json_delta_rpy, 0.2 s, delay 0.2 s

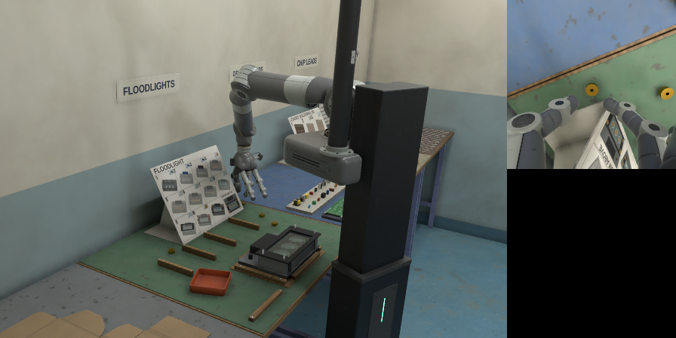R 701 -83 73, 0 0 -100, -100 2 0, 35, tips 0 -31 176, 30 125 157, 0 28 178, -30 125 157. Base. Camera -965 1114 830, 76 -57 -31, -59 -81 4

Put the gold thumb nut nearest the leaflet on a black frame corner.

{"arm": {"position": {"x": 0.2, "y": -0.5, "z": -15.4}}}
